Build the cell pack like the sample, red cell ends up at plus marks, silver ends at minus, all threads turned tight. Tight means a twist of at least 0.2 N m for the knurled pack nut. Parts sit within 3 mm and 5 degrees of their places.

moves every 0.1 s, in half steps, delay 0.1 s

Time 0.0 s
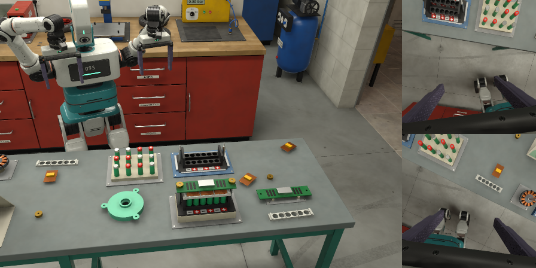C536 R360694604500600500410500456128e296647637 L454693643500600500410500456128e453651714

hold
R500494500 L500494500
R500480500e500482500 L500480500e500482500
R500464500e500464500 L500464500e500464500
R500454500e500456500 L500454500e498456499
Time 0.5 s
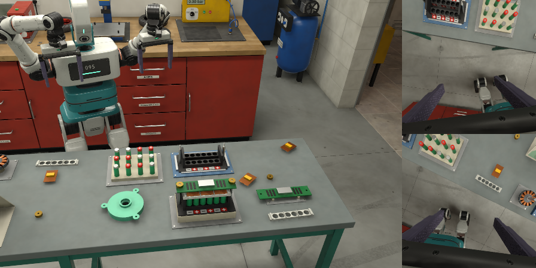C536 R360690604500600500410500456128e296645637 L454689643500600500410500456128e453650714

R500450500e502458501 L500450500e497458498
R500456500e502460501 L500456500e498460499
R500464500e500462500 L500464500e502462501
R500474500e496462500 L500474500e504462505
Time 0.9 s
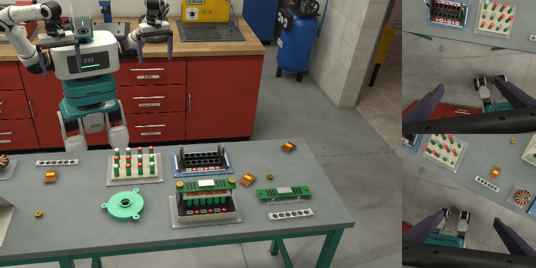C536 R360680604500600500410500456128e296636637 L454679643500600500410500456128e452640713

Re494476499 Le504478505
hold
hold
hold
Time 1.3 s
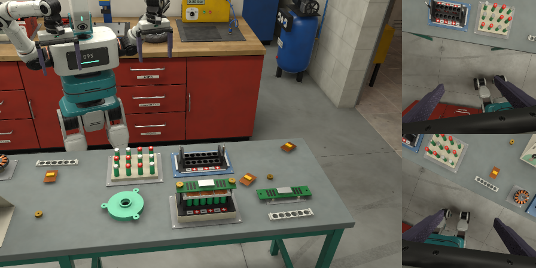C536 R360678604500600500410500456128e296631637 L454677643500600500410500456128e453635714

hold
R500498500 B500500501
B501500505
B502500514
B504500524
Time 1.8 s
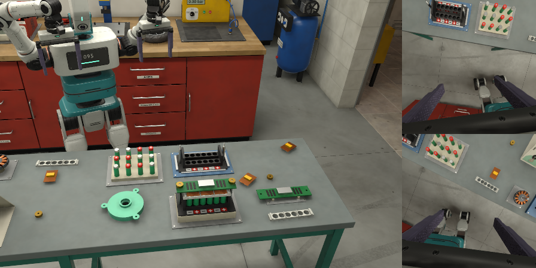C536 R362677604500600500411500455128e296631636 L455677644500600500411500455128e453635715

L502500501 B506500533
R502500501 L502500501 B507500541
L502500501 B508501549
R502500501 B509501556
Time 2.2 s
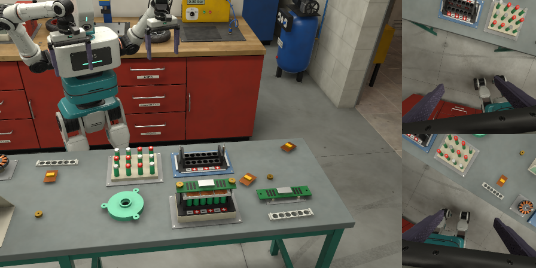C536 R375678604500600500416500446128e305631629 L463677654500600500416500445128e454635723

B511500562
L502500501 B512500568
R501500498 B512501572
B512501575
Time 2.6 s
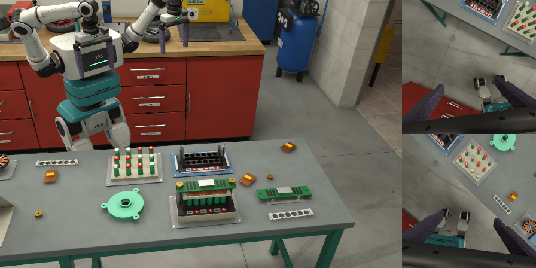C536 R399678607500600500429500430128e325631619 L475677674500600500429500430128e453635738

B513501578
B513501579
R500500500 B513501579
B513501578
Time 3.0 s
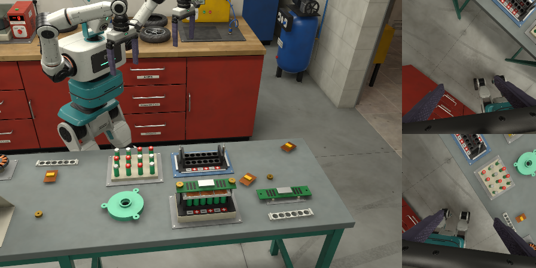C536 R427678617500600500448500415128e352631611 L485677701500600500448500415128e447635758

B513501575
B512501572
B511501568
B510501562
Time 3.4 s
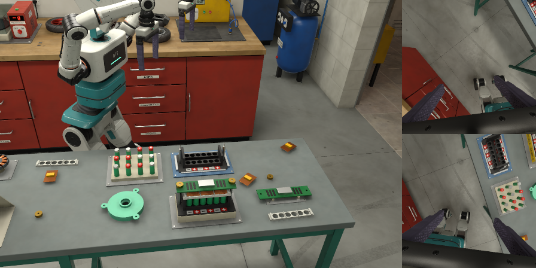C536 R450678633500600500469500405128e379631609 L487677727500600500469500405128e437635775

B510500556
B508500549
R499500497 B507500541
L498500499 B506500533
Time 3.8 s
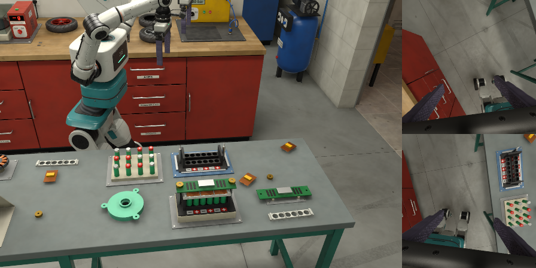C536 R464678648500600500485500401128e399631612 L485677747500600500485500401128e427635785

B504500524
B502500515
R498500496 L499498497
B504500500
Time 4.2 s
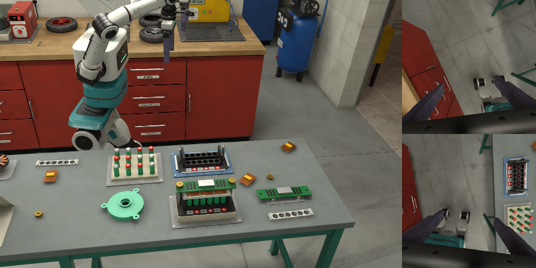C536 R469678654500600500491500400128e408631615 L483677754500600500492500400128e422635790

L501500498 B511500499
B519500500
B527500500
B534500500
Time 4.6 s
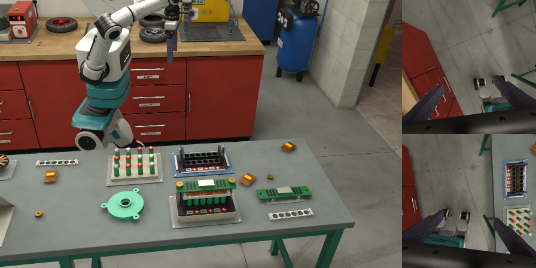C536 R474677653500600500491500400128e412631614 L489677753500600500491500400128e427635789

B540500500
B546500500
B552500500
B556500500
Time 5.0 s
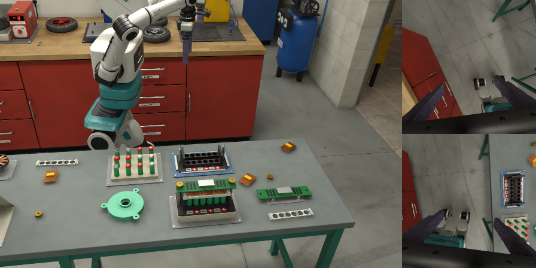C536 R493677651500600500491500400128e429631612 L508677751500600500491500400128e444635787

B560500500
R502500501 B564500500
R502500501 B567500500
B569500500
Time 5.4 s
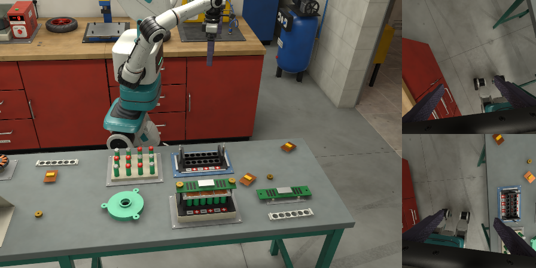C536 R521677649500600500491500400128e456631610 L535677749500600500491500400128e471635785

B569500500
B569500500
B569500500
B567500500
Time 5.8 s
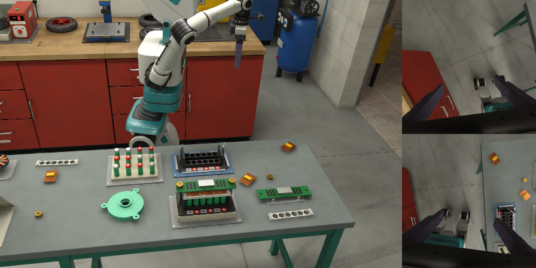C536 R552677646500600500491500400128e487631608 L567677746500600500491500400128e502635782

B564500500
B561500500
B557500500
B553500500
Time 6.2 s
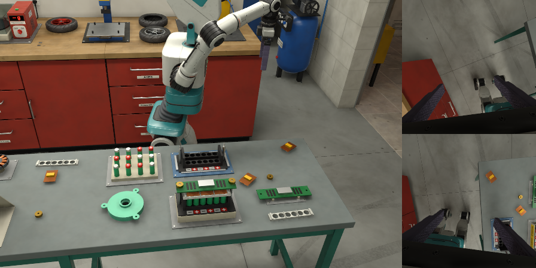C536 R580678643500600500491500400128e516631605 L595677744500600500491500400128e531635780

B547500500
B541500500
B535500500
B528500500
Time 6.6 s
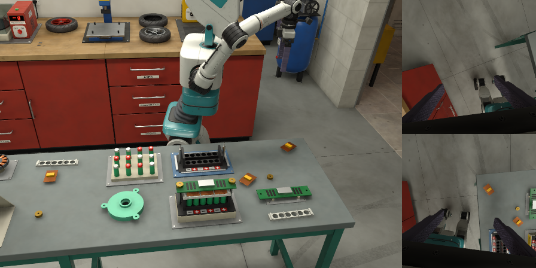C536 R600678642500600500491500400128e537631603 L615677742500600500491500400128e552635778

B520500500
B512500500
B505500500
B501500497
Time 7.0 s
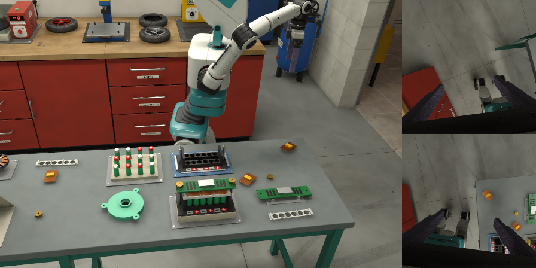C536 R608678641500600500491500400128e547631602 L623677741500600500491500400128e562635777

B501500492
B502500486
B503500479
L501500498 B504500473
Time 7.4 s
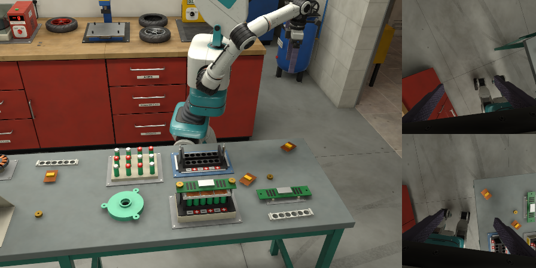C536 R607678638500600500488500401128e545631601 L625677738500600500488500401128e564635776

R498500499 B505500467
B506500462
B506500456
L501500498 B507500451
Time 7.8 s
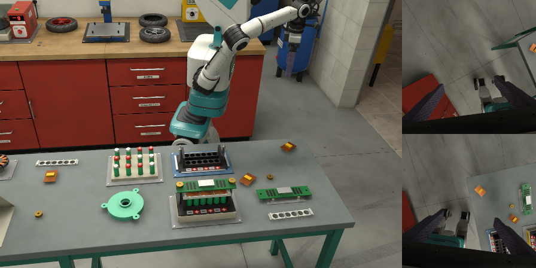C536 R603678627500600500477500403128e538631598 L632677724500600500478500403128e575635769

R499500497 B508500446
R499500497 B508500442
B508499437
L498500499 B509499433
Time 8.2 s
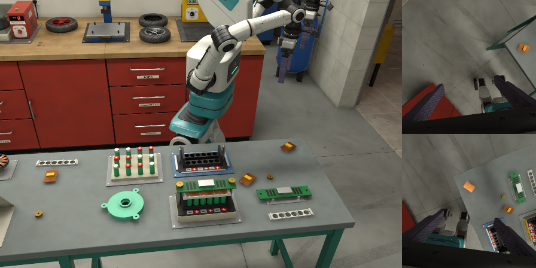C536 R595678611500600500461500408128e526631593 L640677702500600500461500408128e591635757

B510499430
B510500427
B511500424
B511499421
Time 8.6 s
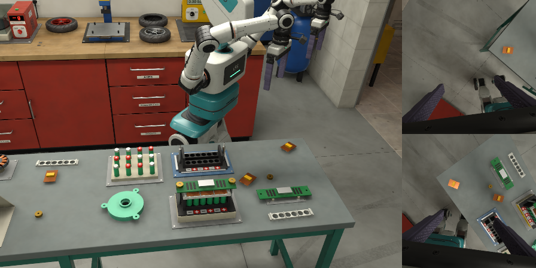C536 R580678593500600500441500419128e509631591 L644677671500600500442500419128e608635736

B511499419
B511499418
B512499418
L500500500 B512499418
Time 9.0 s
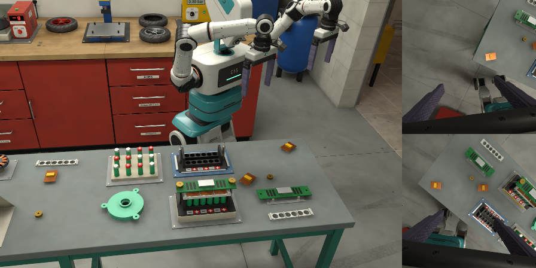C536 R558678577500600500423500436128e490631593 L640677637500600500423500436128e621635709

B511499417
B511499417
B511499418
B511499420
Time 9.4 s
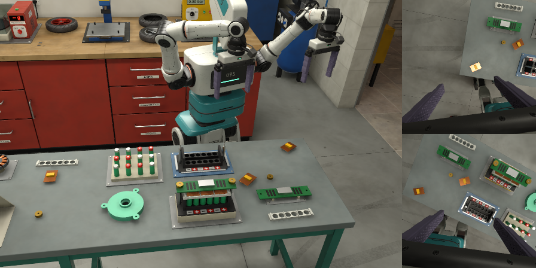C536 R533678567500600500409500458128e471631599 L627677604500600500409500458128e628635678

B511499422
B511500425
B510500428
B509499430
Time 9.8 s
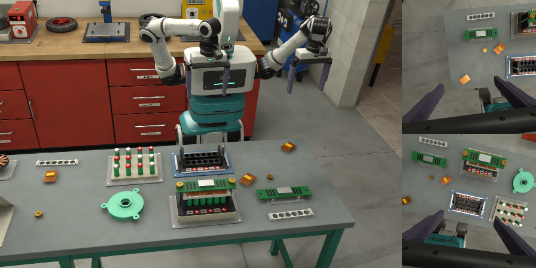C536 R508678564500600500402500481128e456631610 L608677577500600500402500481128e627635648

B509499434
B509500438
B508500442
B507499447
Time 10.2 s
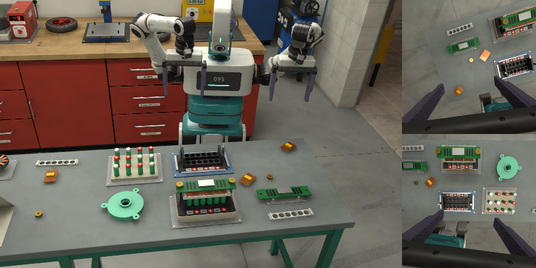C536 R487678565500600500400500501128e445631622 L588677558500600500400500501128e620635624

B507499452
B506500457
L503500499 B505500463
B504500468
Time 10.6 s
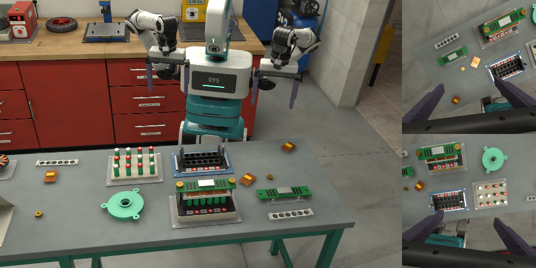C536 R472678569500600500401500515128e438631632 L571677548500600500401500515128e612635607

R502500501 B504500474
B503500480
R501500498 L502500501 B502500487
R503500499 L503500502 B501500493
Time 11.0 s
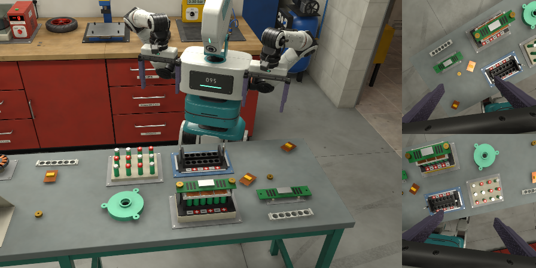C536 R465678572500600500403500523128e435631638 L562677543500600500403500522128e606635599

hold
hold
hold
hold
R492532493500520500460e480512495
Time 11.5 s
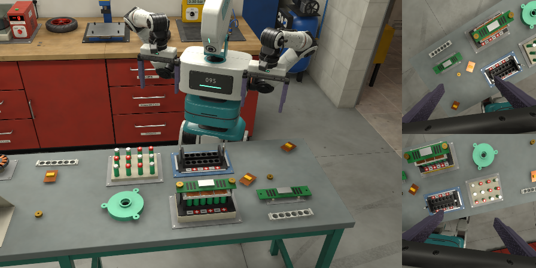C536 R465678572500600500403500523128e435631638 L562677543500600500403500523128e606635598

R484568488500538500460e459526487
R478590482501544498460e447538480
R476598481500546500500e448542478
R478602482500544500460e452544478
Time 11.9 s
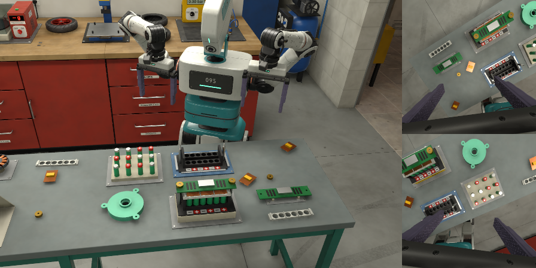C536 R462690570500600500411500545127e428636636 L562677543500600500403500523128e606635598

R480602483500544500460e460540481
R482602484500546500460e463542480
R482604487498546499460e469542481
R486604489498544499476e470546480
